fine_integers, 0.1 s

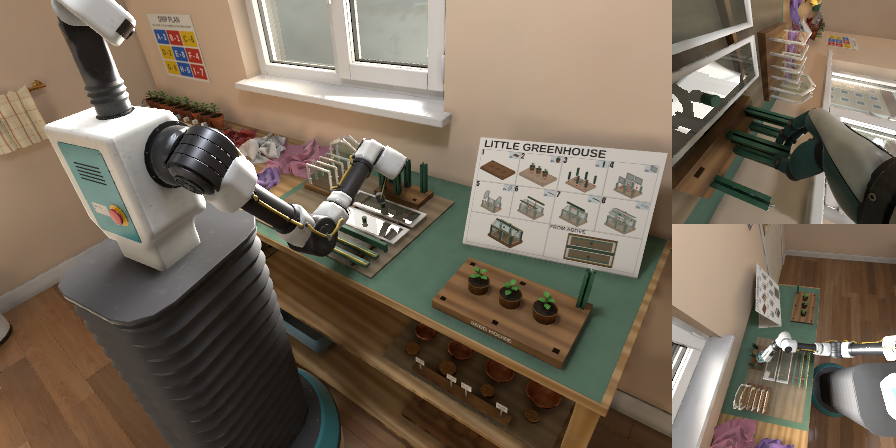R 677 -243 893, 83 -18 -54, 21 98 0, 13, tips 15 32 124, 23 61 125, 6 61 125, -10 41 58, -21 40 53. Base. Camera -419 -772 1555, 66 48 -58, 51 -85 -13
67706,-24271,89278,2225,21269,-1251,1349,1534,3245,12408,2333,6128,12486,593,6059,12536,-957,4109,5822,-2126,4037,5294,0,0,0

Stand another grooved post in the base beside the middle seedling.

66779,-25850,91461,2878,21204,-1530,52,1607,4424,12051,2303,5669,12361,630,5523,12261,-1011,4194,5657,-2100,4073,5244,4,4,2
